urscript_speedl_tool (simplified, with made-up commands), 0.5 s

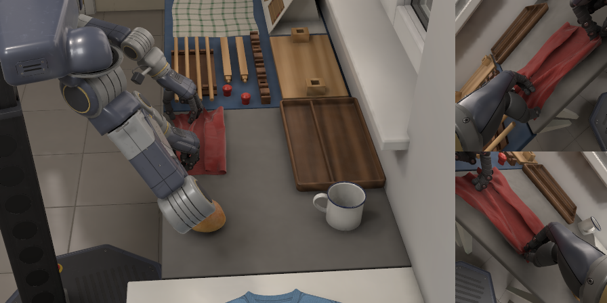R -114 1139 1346, 0 100 0, 95 0 32, 0, tips 15 36 125, 24 48 125, 4 46 125, -10 43 56, -22 42 51. L -129 1139 1552, 0 100 0, -98 0 20, 36, tips 15 -21 124, 23 -72 125, 6 -73 125, -9 -40 66, -21 -39 59. Base. Camera 1155, 0 63 78, 100 0 0

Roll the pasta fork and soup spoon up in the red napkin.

right: speedl(in_tool([0.000, 0.000, 0.000, 0.00, 0.00, 0.00]), a=5)
right: rq_move(255)
right: set_thumb([0.000, 0.000, 0.000])
right: set_index([0.000, 0.000, 0.000])
right: set_middle([0.000, 0.000, 0.000])
right: set_ring([0.000, 0.000, 0.000])
right: set_little([0.000, 0.000, 0.000])
left: speedl(in_tool([0.000, 0.000, 0.010, 0.00, 0.00, 0.00]), a=5)
left: rq_move(159)
left: set_thumb([0.000, 0.000, 0.000])
left: set_index([0.000, 0.000, 0.000])
left: set_middle([0.000, 0.000, 0.000])
left: set_ring([0.000, 0.000, 0.000])
left: set_little([0.000, 0.000, 0.000])
set_base([0.000, 0.000, 0.000])
